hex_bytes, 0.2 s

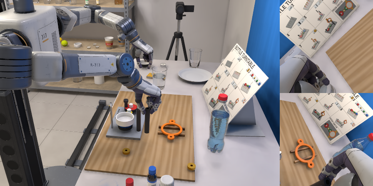R 25 506 836, 1 100 0, 89 -1 45, 9, tips 16 35 124, 23 58 125, 6 60 125, -10 41 57, -21 41 52. L 24 537 1322, 0 100 0, -96 0 28, 14, tips 15 -26 124, 15 -68 126, 6 -43 74, -9 -40 66, -21 -39 59. Camera 689, 0 46 89, 100 0 0

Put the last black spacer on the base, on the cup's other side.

A6F72270B803806612FFF7F48067FC80080080080080080080180A7F47FC80A7F3800800800800800800D97800800800800800800800800800800800800800800800
